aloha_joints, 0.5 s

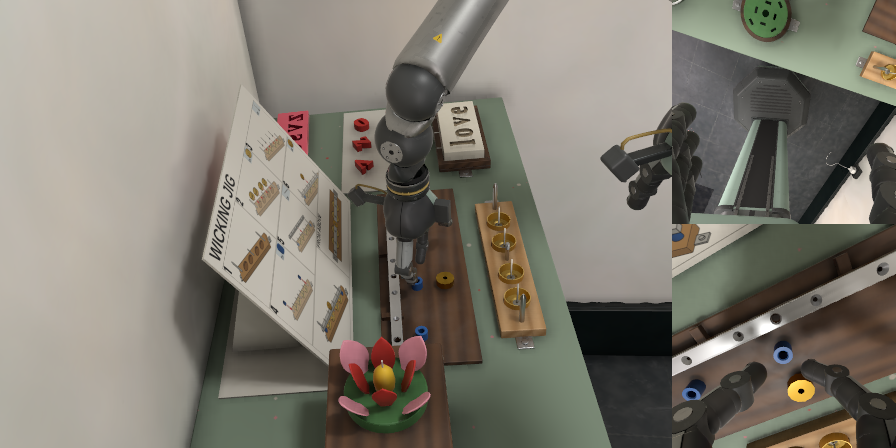R joints -50 134 20 104 -48 17 -98, 494 -409 56, -2 -1 -100, -57 -82 2, 26, tips 0 -23 145, 23 103 129, 0 21 147, -23 99 132. L joints 140 5 -93 112 -69 46 -66, 330 -67 335, 0 0 -100, 0 -100 0, 126, tips 0 76 145, 23 -74 147, 0 -74 147, -23 -74 147. Torso joints 739. Base. Camera 698 357 800, -9 -77 -63, -97 22 -12
[2.444, 0.090, -1.622, 1.949, -1.204, 0.807, -1.148, 1.00, 0.000, 0.076, 0.145, 0.023, -0.074, 0.147, 0.000, -0.074, 0.147, -0.023, -0.074, 0.147, -0.873, 2.333, 0.345, 1.815, -0.840, 0.305, -1.714, 0.21, 0.000, -0.023, 0.145, 0.023, 0.103, 0.129, 0.000, 0.021, 0.147, -0.023, 0.099, 0.132, 0.739, 0.000, 0.000, 0.000]

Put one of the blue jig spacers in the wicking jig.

[2.444, 0.090, -1.623, 1.948, -1.204, 0.807, -1.149, 1.00, 0.000, 0.076, 0.145, 0.023, -0.074, 0.147, 0.000, -0.074, 0.147, -0.023, -0.074, 0.147, -0.909, 2.333, 0.345, 1.809, -0.816, 0.276, -1.702, 0.21, 0.000, -0.023, 0.145, 0.023, 0.103, 0.130, 0.000, 0.021, 0.147, -0.023, 0.103, 0.129, 0.739, 0.000, 0.000, 0.000]
